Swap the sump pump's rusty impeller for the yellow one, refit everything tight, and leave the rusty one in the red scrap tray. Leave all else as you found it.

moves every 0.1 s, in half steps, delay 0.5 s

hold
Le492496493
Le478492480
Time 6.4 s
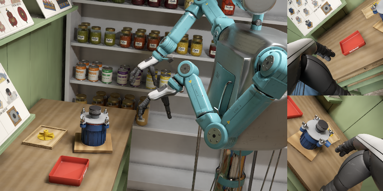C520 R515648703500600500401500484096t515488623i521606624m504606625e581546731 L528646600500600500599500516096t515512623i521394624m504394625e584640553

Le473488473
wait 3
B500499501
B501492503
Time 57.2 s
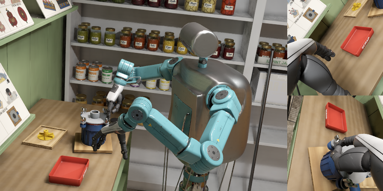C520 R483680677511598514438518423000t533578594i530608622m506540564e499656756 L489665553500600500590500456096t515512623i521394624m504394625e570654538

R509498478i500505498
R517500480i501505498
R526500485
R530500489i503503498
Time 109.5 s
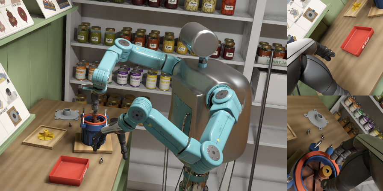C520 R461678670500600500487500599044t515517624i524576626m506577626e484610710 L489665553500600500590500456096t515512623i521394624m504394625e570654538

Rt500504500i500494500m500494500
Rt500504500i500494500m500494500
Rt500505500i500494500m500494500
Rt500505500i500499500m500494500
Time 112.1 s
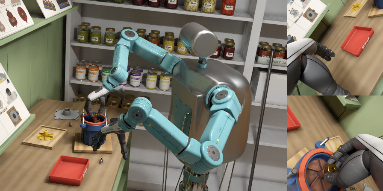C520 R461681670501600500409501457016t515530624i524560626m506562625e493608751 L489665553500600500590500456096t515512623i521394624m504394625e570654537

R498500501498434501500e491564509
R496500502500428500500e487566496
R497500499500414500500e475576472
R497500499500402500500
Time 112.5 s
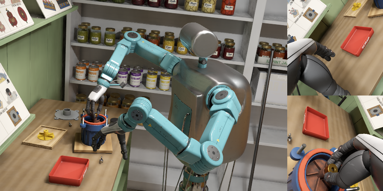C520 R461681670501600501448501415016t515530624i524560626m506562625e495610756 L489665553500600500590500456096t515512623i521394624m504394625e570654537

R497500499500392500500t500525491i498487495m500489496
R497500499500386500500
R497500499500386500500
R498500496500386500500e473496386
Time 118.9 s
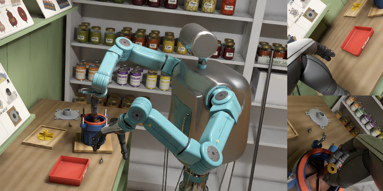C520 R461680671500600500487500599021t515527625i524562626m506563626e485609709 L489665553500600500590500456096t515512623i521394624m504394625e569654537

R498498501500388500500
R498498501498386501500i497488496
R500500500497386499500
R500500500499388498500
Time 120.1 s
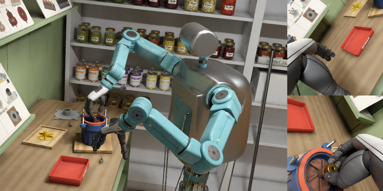C520 R461681671500600501419501442017t515530624i524561625m506562625e493607751 L489665553500600500590500456096t515512623i521394624m504394625e570654537

R497500499500432500500e486566498 Le497502499
R497500499500418500500e480572483
R497498499500404500500e473564460
R500500500500394500500
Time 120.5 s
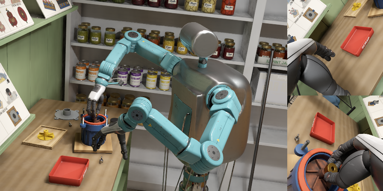C520 R461680671500600501463501407017t515530624i524561625m506562625e495611757 L489665553500600500590500456096t515512623i521394624m504394625e570654538

R499500498500388500500
R499500498500384500500t501525491
R499500498500384500500e469498386
R501500497502384499500
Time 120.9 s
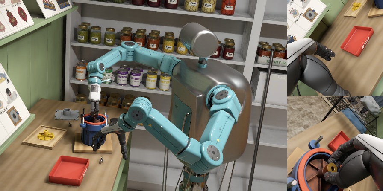C520 R461680671500600500510500401017t516530624i524562625m506562625e492622756 L489665553500600500590500456096t515512623i521394624m504394625e570654537

R501500497503386501500e489488389
R502500499503386501500e498480400
R502498499503384501500e505468412
R502498499504384503500e506466432
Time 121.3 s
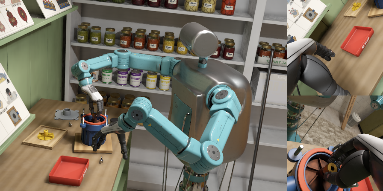C520 R460680671500600499585499448017t516530624i524562625m506562625e483629733 L489665554500600500590500456096t515512623i521394624m504394625e570654537

R502498499504388503500e507470456
R502498499503422501500t500525491
R500498500503466501500
hold
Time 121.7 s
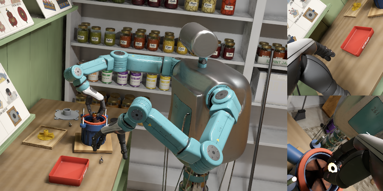C520 R460680671500600499598500518017t516530624i524562625m506562625e482627717 L489665553500600500590500456096t515512623i521394624m504394625e570654537

hold
Rt500521493i498489496m500491496
Rt500509498i499495499m500496499e502492499
R502500499500502500500t500499500i500501500m500501500e503486496
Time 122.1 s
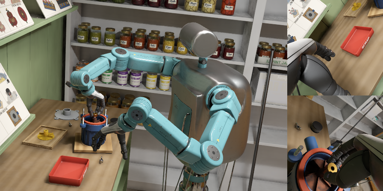C520 R460680671500600499568500574017t516530624i524562625m506562625e483621707 L489665553500600500590500456096t515512623i521394624m504394625e570654537

R502500499500510500500e503486496
R500500500500548500500t500499500i500502500m500502500e499502507
R500500500500588500500t500499500i500502500m500502500
R498500501500610500500t500497500i500503500m500504500e494514546
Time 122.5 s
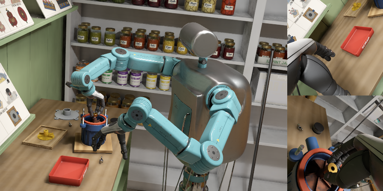C520 R460680671500600500567500574018t515530624i524562625m507562625e483620707 L489665553500600500590500456096t515512623i521394624m504394625e570654537

R499500503500614500500i500503500m500503500
R501500502499612498500
R500500500499612498500i500502500
R498500501498614501500e513490610
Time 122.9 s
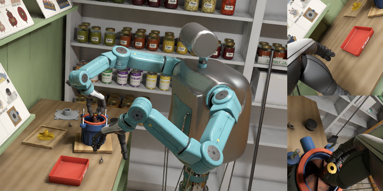C520 R461680670500600500588500548022t515528624i524565626m506565625e483620709 L489665553500600500590500456096t515512623i521394624m504394625e570654537

R501500502498614501500
R501498502497614499500
R501500502497612499500e536476598
R500500500498606501500m500501500
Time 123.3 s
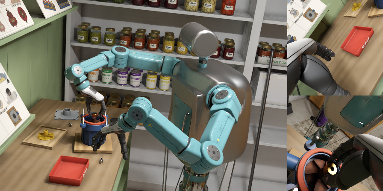C520 R461680670500600500598500478028t515525624i524568626m506568625e482622720 L489665553500600500590500456096t515512623i521394624m504394625e570654537

R500500500500598500500
R502498499498584501500e527454531
R503500501498570501500
R503500501498560501500
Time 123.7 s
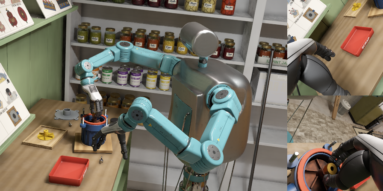C520 R460680671500600501540501408028t515525624i524569626m506568625e489618747 L489665553500600500590500456096t515512623i521394624m504394625e570654537

R502500499500556500500e512450487
R502500499499556498500e506472490
R502500499499560498500e498506501
R500500500500562500500e492526506
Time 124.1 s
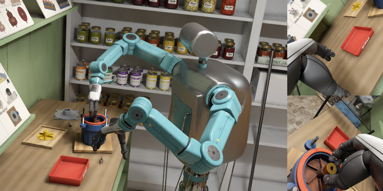C520 R460680671500600500483500401029t515525624i524569626m506569625e493611754 L489665553500600500590500456096t515512623i521394624m504394625e570654537

R498498501500564500500e487536500
R497500499500582500500e477530478
R497500499500602500500
R499498498501612502500
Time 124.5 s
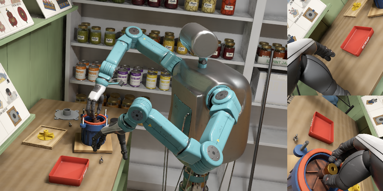C520 R461680671501600500440501420029t515525624i524569626m506569625e496603753 L489665553500600500590500456096t515512623i521394624m504394625e570654537

R499498498501614502500e469484395
R499500498501614502500
R500502500502614499500e481496393
R503502501502614499500e489500398
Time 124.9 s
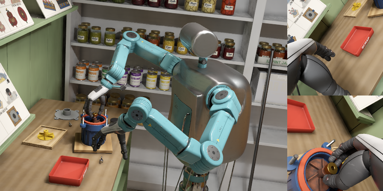C520 R461680671501600500409501458029t515525624i524569626m506569625e493608752 L489665554500600500590500456096t515512623i521394624m504394625e570654537

R502500499502614499500
R502500499502614499500e499510422
R502502499502608499500e505500430
R499498498500572500500
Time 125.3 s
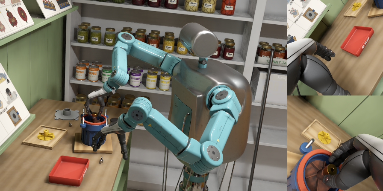C520 R460680671500600499412500548029t515525624i524569626m506569625e486607728 L489665553500600500590500456096t515512623i521394624m504394625e570654537

R500498500500528500500
hold
hold
Rt500502500i499496500m500498500
